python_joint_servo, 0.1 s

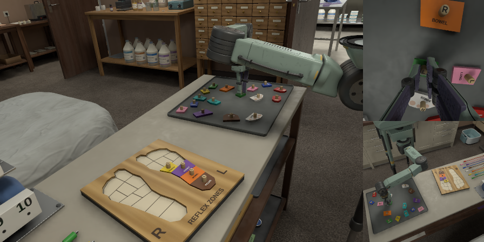R joints -9 105 95 98 76 83 -75, 627 -336 35, 0 0 -100, -21 -98 0, 10. Torso joints 570. Base. Camera 313 778 503, 43 -77 -47, -89 -46 -7
arm.servo_j([-0.158, 1.824, 1.660, 1.709, 1.332, 1.451, -1.309])
arm.gripper.move(0.010)
torso.move(0.570)
base.move(0.000, 0.000, 0.000)

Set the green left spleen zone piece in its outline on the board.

arm.gripper.move(0.000)
